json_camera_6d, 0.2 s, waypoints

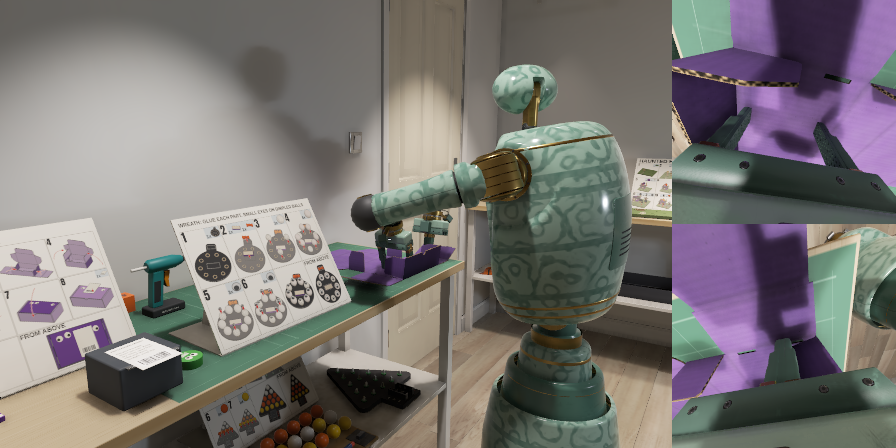R 308 106 1740, -12 99 1, 77 10 -62, 0. L 194 136 1635, 16 92 35, -78 -10 62, 87. Base. Camera 1249, -1 -98 -18
{"right": {"position": [0.308, 0.106, 1.740], "rotation": [0.621, 0.065, 0.781, 0.774, 0.100, -0.625], "gripper": 0.000}, "left": {"position": [0.194, 0.136, 1.635], "rotation": [-0.608, 0.374, -0.701, -0.778, -0.103, 0.620], "gripper": 0.087}, "base": [0.000, 0.000, 0.000]}

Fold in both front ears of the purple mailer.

{"right": {"position": [0.294, 0.109, 1.723], "rotation": [0.622, 0.044, 0.782, 0.777, 0.089, -0.623], "gripper": 0.000}, "left": {"position": [0.194, 0.148, 1.636], "rotation": [-0.607, 0.371, -0.702, -0.778, -0.098, 0.621], "gripper": 0.088}, "base": [0.000, 0.000, 0.000]}
